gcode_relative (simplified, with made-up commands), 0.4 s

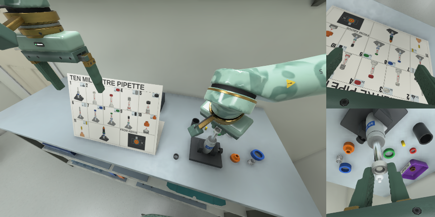R 416 -156 182, 30 -29 -91, 71 71 0, 22. L 413 261 320, 0 0 -100, 1 100 0, 110. Base. Camera 187 8 484, 71 7 -70, 10 -99 0

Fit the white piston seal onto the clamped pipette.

T1 G91 G1 X-0.7 Y-0.4 Z-43.8 A0.0 B0.0 C0.0 S0.0
